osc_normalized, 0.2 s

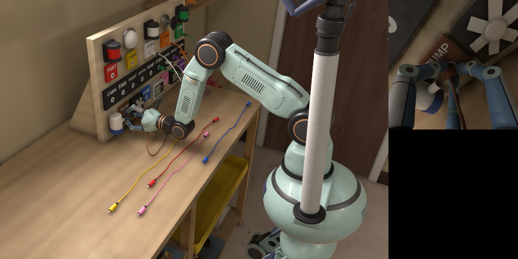R 673 -18 67, 99 -2 -11, -11 -25 -96, 14, tips 0 -18 144, 10 8 143, -10 8 143. Base. Camera -104 1043 877, 34 -76 -56, -90 -44 4

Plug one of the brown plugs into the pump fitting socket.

[0.000, 0.000, 0.000, 0.000, 0.000, 0.000, 0.43, 0.000, -0.052, 0.009, 0.036, 0.016, 0.009, -0.047, 0.021, 0.014, 0.000, 0.000, 0.000]
